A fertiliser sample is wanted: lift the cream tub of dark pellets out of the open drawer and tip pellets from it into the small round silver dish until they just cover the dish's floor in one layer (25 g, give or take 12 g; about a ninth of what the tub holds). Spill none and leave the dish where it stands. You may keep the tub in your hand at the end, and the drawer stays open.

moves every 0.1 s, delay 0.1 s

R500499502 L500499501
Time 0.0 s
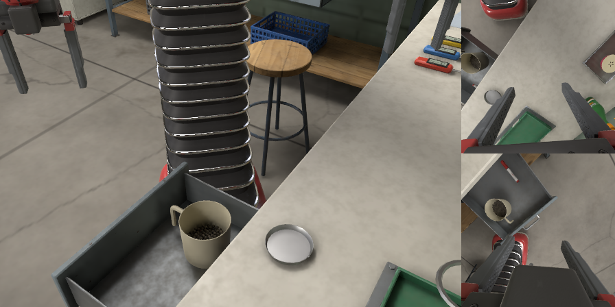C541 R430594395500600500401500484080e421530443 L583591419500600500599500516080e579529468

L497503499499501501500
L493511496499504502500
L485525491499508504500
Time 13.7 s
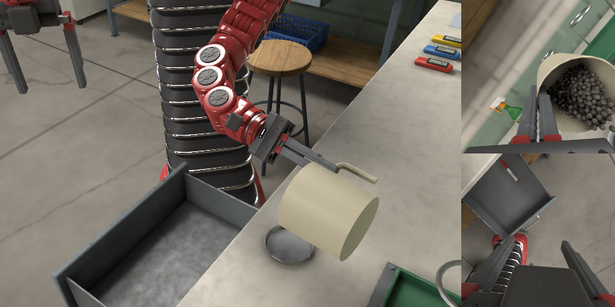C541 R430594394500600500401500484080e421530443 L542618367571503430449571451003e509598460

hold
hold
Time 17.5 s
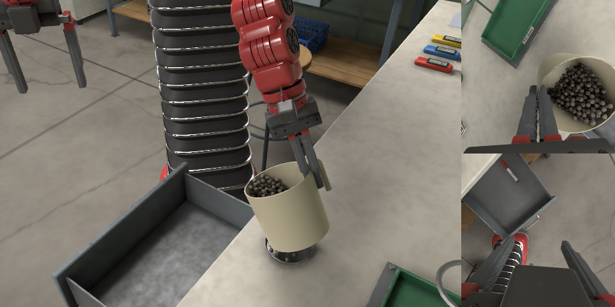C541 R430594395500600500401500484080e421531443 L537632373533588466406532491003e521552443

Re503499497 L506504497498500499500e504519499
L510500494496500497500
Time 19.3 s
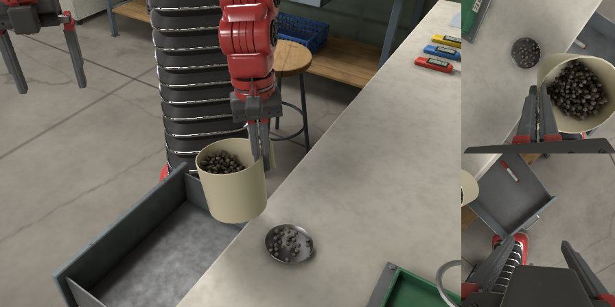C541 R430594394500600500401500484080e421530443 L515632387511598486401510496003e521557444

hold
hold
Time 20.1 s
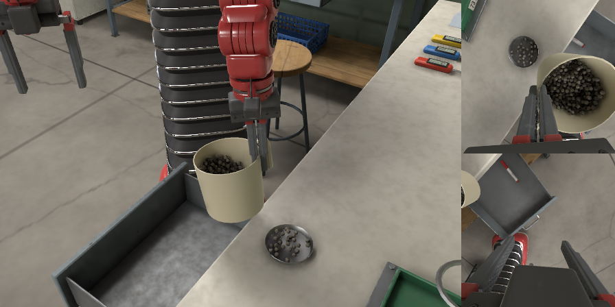C541 R430594394500600500401500484080e421530443 L514633387511599487401510496003e521557444

hold
hold
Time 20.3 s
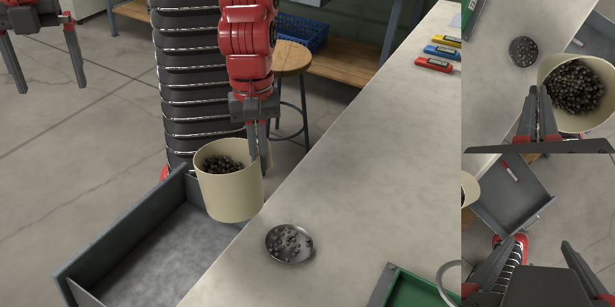C541 R430594394500600500401500484080e421530443 L514633387511599486401510496003e521557444

hold
hold
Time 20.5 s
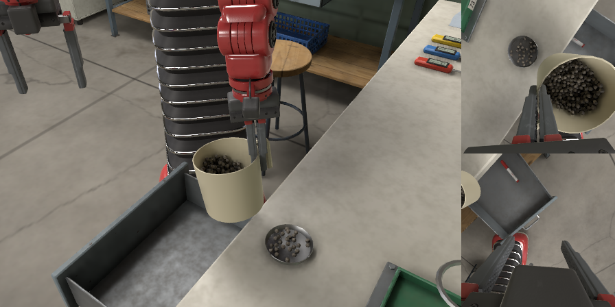C541 R430594394500600500401500484080e421530443 L514633387511599486401510496003e521557444

hold
L502497501
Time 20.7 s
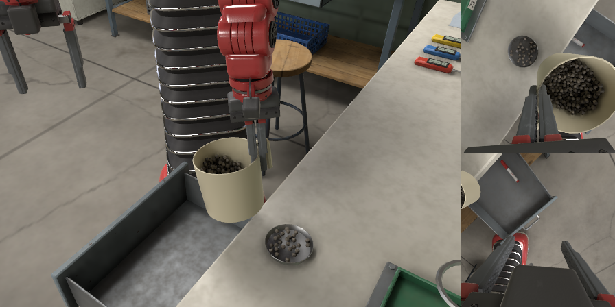C541 R430594394500600500401500484080e421530443 L514633387511599487401510496003e521557444

L506494499498500499500
L511490495496500496500e500497500
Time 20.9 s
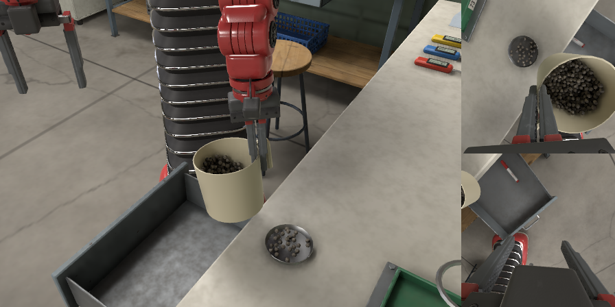C541 R430594394500600500401500484080e421530443 L515633387511598486401510496003e521557444

L519485489491500492500
L527481484488500488500
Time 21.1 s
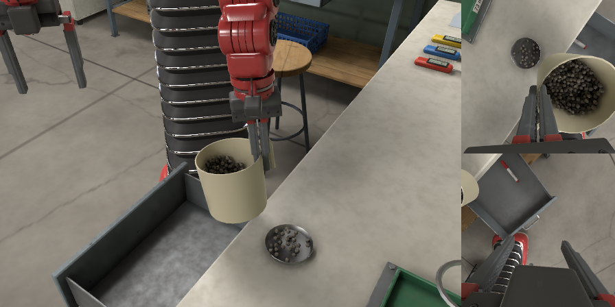C541 R430594394500600500401500484080e421530443 L517631385514598483401514495003e521556445

Re502499499 L532481480485500484500e498497508
L534481478483500483500e498506509
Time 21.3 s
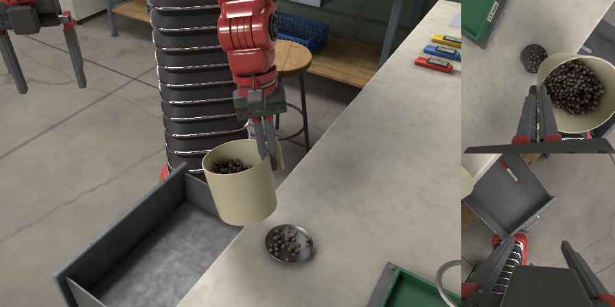C541 R430594394500600500401500484080e421530443 L521628382521595476402521494003e521554446

Re502500498 L534484478483500482500e496509508
L533486478483500482500
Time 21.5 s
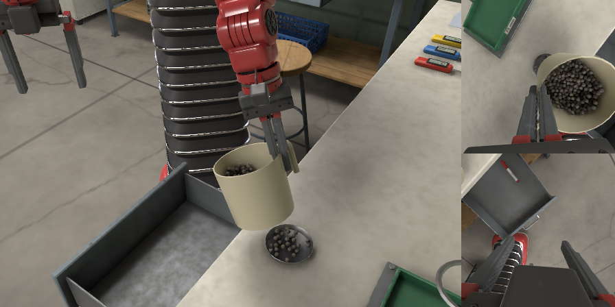C541 R430594395500600500401500484080e421530443 L526626378530590468405529492003e521556448

L533487478483500481500
L533489478483500481500e494509503
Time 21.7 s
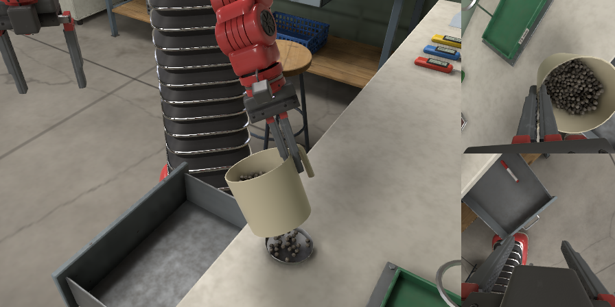C541 R430594394500600500401500484080e421530443 L532625374539583460408538488003e520556449

Re503500496 L532492479483500481500e493517502
L532495480483500482500e494524500
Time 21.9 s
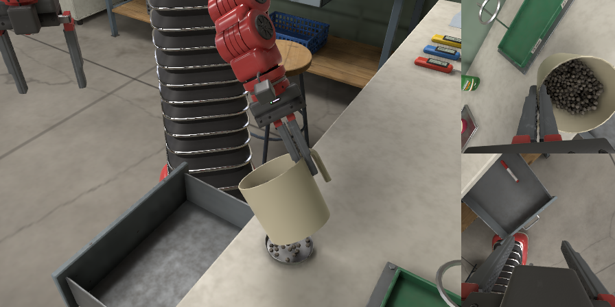C541 R430594395500600500401500484080e421531443 L536623371547575453412546485003e519558449

Re502501497 L532497479482500482500e495529499
L530498479482501482500e496538499
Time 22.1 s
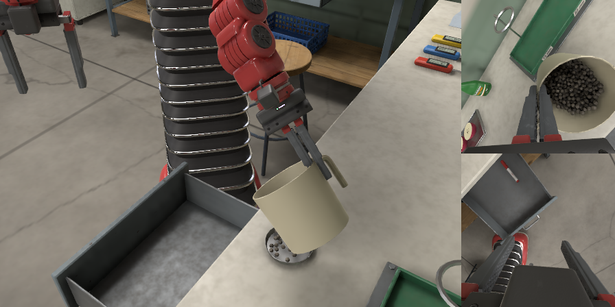C541 R430594394500600500401500484080e421531443 L541623367554565447417552480003e518561449

Re502499498 L531501479483501481500e497547498
L529501481483501481500e498554500
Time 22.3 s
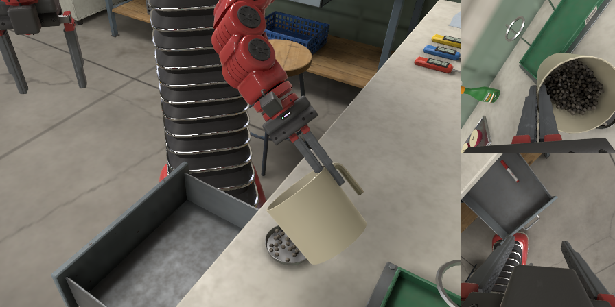C541 R430594395500600500401500484080e421532443 L546623364560555441422558475003e518568449

L520498488484501482500e495552503
L510495498485500484500e493549508
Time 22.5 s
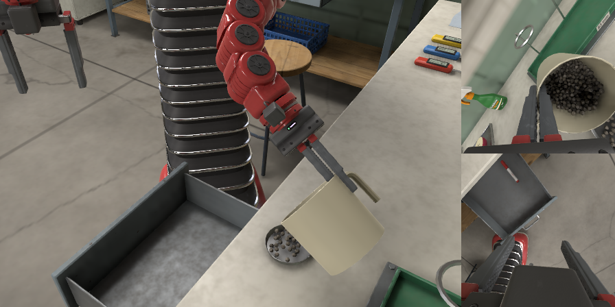C541 R430594394500600500401500484080e421531443 L550623360564544437428563470003e518575449

L500492505486500484500e488544512
L495488507486500485500
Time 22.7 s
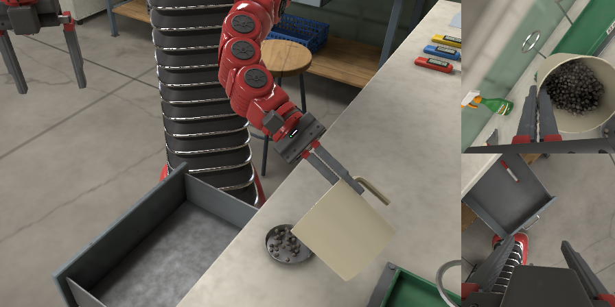C541 R430594394500600500401500484080e421531443 L550623360567534434433566465003e517582451

L494487509487500486500
L494489509488500487500
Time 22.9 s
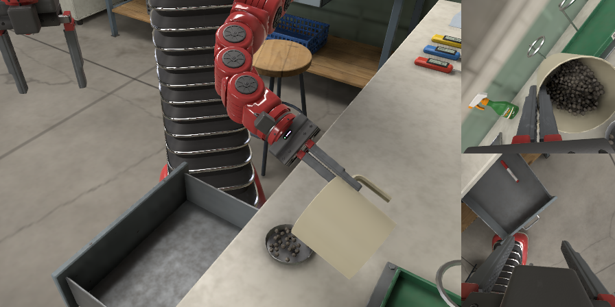C541 R430594394500600500401500484080e421531443 L549621361570523432438568461003e515587453

L493492509490500489500
L494492508491500490500
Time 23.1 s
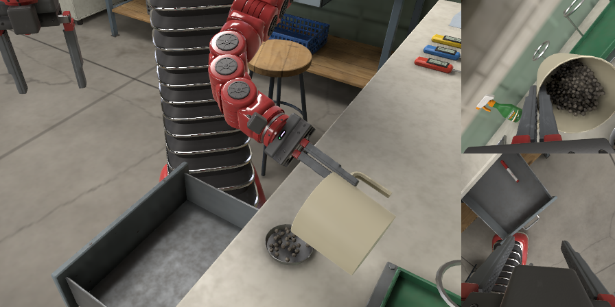C541 R430594395500600500401500484080e421531443 L548620362571515431443570457003e513591455

L495494508492500492500
L495495508494500494500
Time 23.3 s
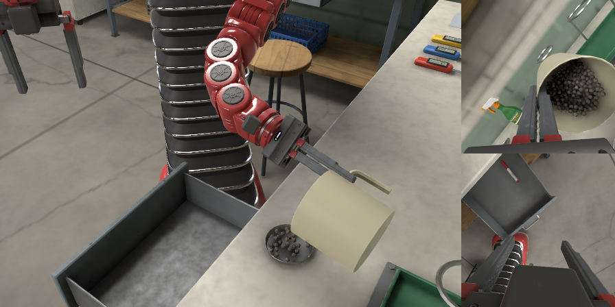C541 R430594394500600500401500484080e421531443 L547619363571509430446570454003e512594456

hold
L499495504497500498500
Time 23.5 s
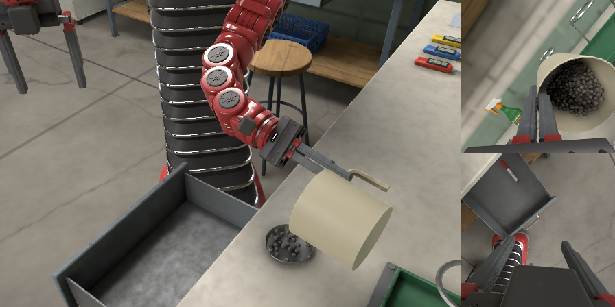C541 R430594394500600500401500484080e421531443 L546619364571506430448571452003e511596457

hold
L501497502498500499500
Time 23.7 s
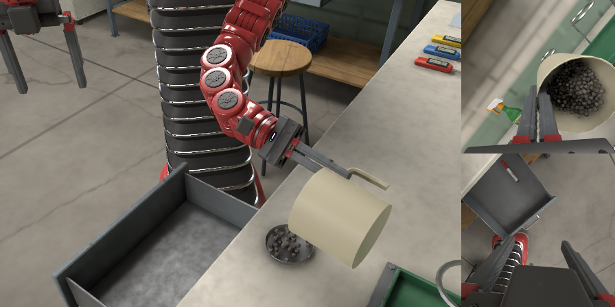C541 R430594394500600500401500484080e421531443 L546619364571505430448571452003e511596457

hold
hold
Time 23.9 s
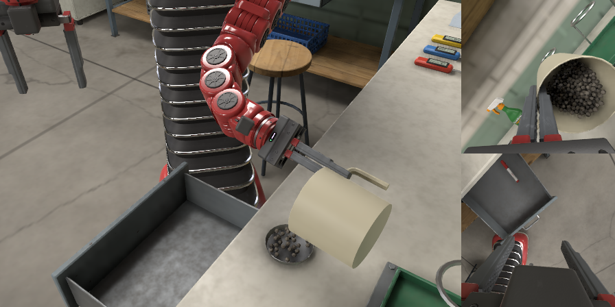C541 R430594394500600500401500484080e421531443 L546619364571504430448571451003e510597457

hold
hold
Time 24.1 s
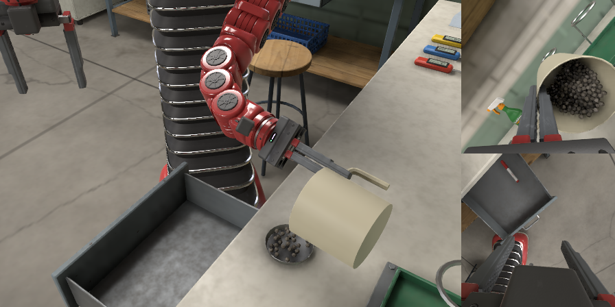C541 R430594394500600500401500484080e421531443 L546619364571504430448571451003e510597457

hold
hold
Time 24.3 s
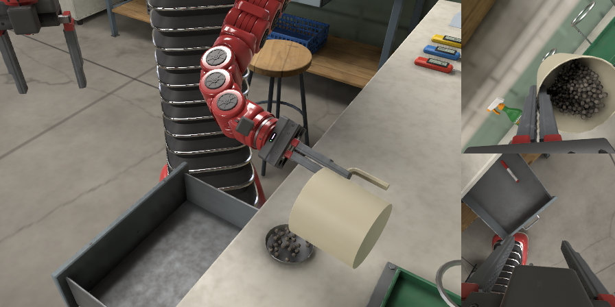C541 R430594394500600500401500484080e421531443 L546619364571504430448571451003e510597457

hold
hold
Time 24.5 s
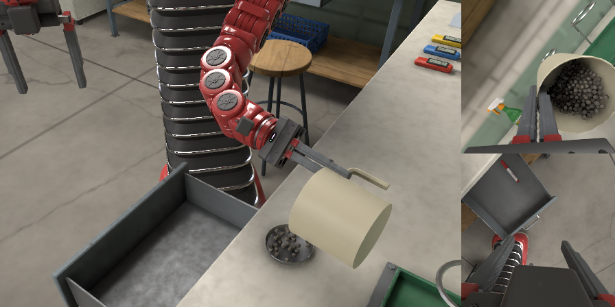C541 R430594394500600500401500484080e421531443 L546619364571504430448571451003e510597457

hold
hold
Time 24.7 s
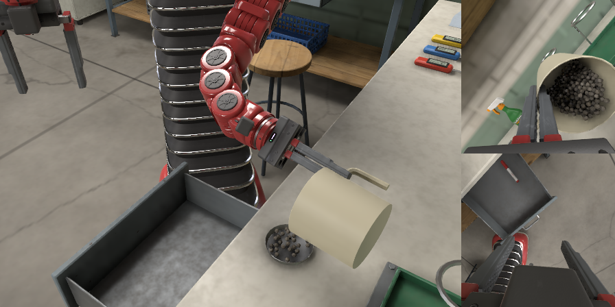C541 R430594394500600500401500484080e421531443 L546619364571504430448571451003e510597457

hold
L501497502498500499500
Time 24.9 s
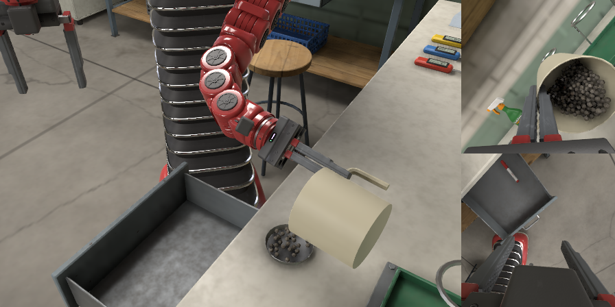C541 R430594394500600500401500484080e421531443 L546619364571504430448571451003e510597457

L501496501498500498500
hold
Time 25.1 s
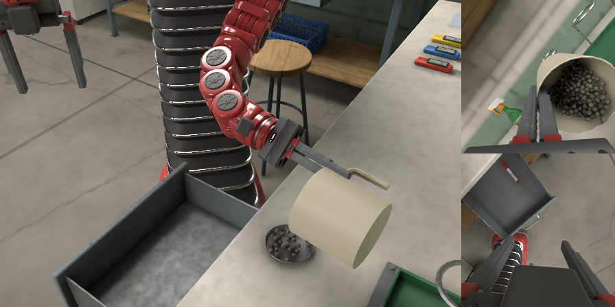C541 R430594394500600500401500484080e421531443 L546619364571503430449570451003e510597457

L502496501498500498500
hold
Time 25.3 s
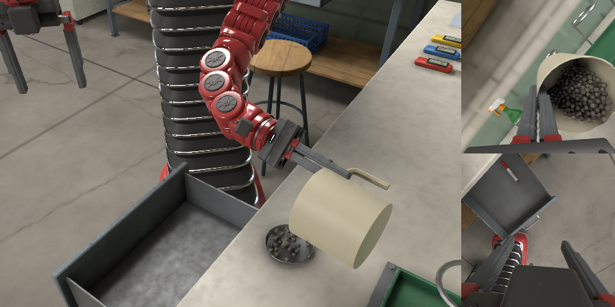C541 R430594394500600500401500484080e421531443 L546618364571502430450571451003e510597457

hold
hold
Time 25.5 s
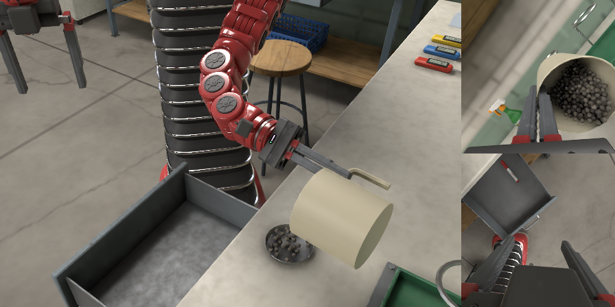C541 R430594394500600500401500484080e421531443 L546618363571501430450571450003e510598457

hold
hold
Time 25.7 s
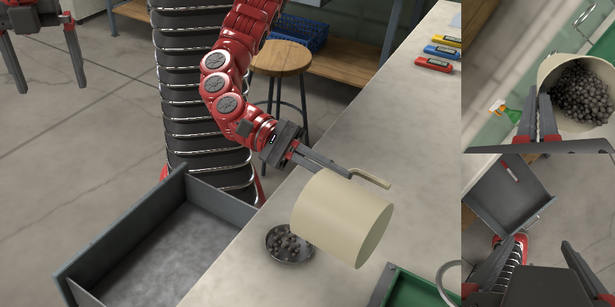C541 R430594394500600500401500484080e421531443 L546618364571501430450571450003e510598457

L501497502
hold
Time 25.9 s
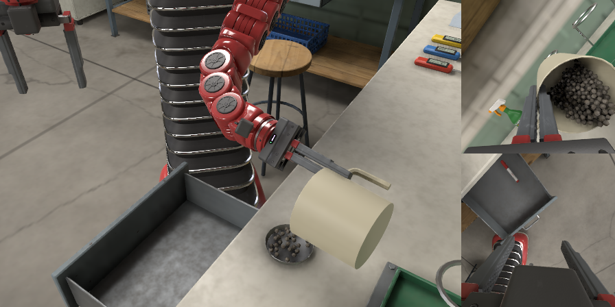C541 R430594394500600500401500484080e421531443 L546618363571501430450571450003e510598457

hold
hold
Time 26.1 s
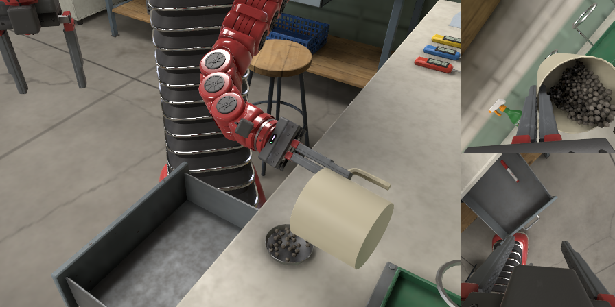C541 R430594394500600500401500484080e421531443 L546618363571501430450571450003e510598457

hold
hold
